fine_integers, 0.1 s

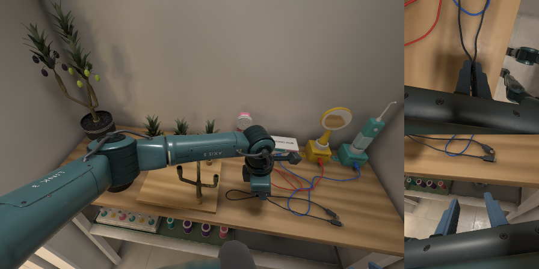R 283 -327 61, 70 25 -67, 33 -94 0, 42. L 445 -118 64, -2 -25 -97, -100 6 0, 5. Base. Head 8 42. Camera 112 12 579, 73 11 -67, 14 -99 0
28281,-32689,6103,-27155,-4560,-11992,4167,44480,-11770,6391,20205,-21461,2547,548,0,0,0,1434,7347

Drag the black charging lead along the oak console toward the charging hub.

28277,-32690,6105,-27154,-4558,-11996,4167,44617,-10690,4602,20450,-21720,2114,500,-4,-4,0,1426,7345
